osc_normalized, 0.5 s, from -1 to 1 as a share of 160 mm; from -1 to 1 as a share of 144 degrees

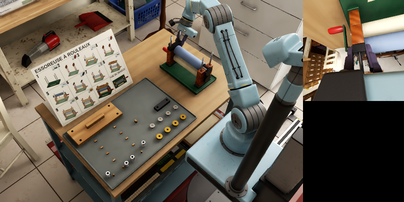R 620 -199 141, 1 49 -87, -100 2 0, 25. Base. Camera -168 756 1168, 45 -43 -78, -69 -72 0

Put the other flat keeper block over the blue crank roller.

[0.005, -0.004, 0.004, -0.001, 0.000, 0.000, 0.01, 0.000, 0.000, 0.000]
